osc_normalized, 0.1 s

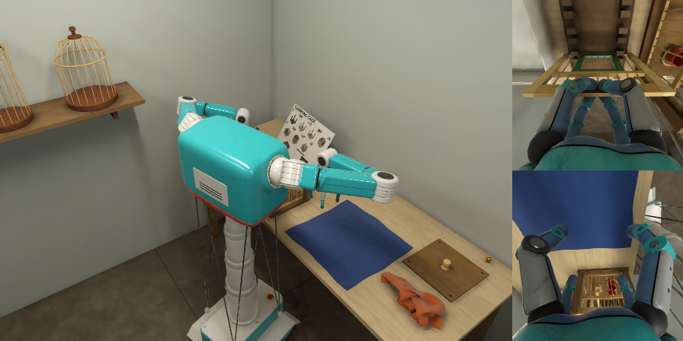R 287 -269 235, 1 -1 -100, -43 90 -1, 100, tips 0 -57 123, 56 0 123, 0 56 123, -56 0 123. L 397 321 182, 0 1 -100, 49 -87 0, 8, tips 0 11 122, 10 0 122, 0 -11 122, -10 0 122. Base. Camera -884 -936 1353, 60 55 -59, 66 -75 -2

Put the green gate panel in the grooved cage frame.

[0.000, 0.000, 0.000, 0.000, 0.000, 0.000, -0.58, 0.000, 0.000, 0.000, 0.000, 0.000, 0.000, 0.000, 0.000, 0.000, 0.000, 0.000, 0.000, -0.004, 0.000, 0.015, 0.000, 0.000, 0.000, 1.00, 0.000, 0.000, 0.000, 0.000, 0.000, 0.000, 0.000, 0.000, 0.000, 0.000, 0.000, 0.000, 0.000, 0.000, 0.000]
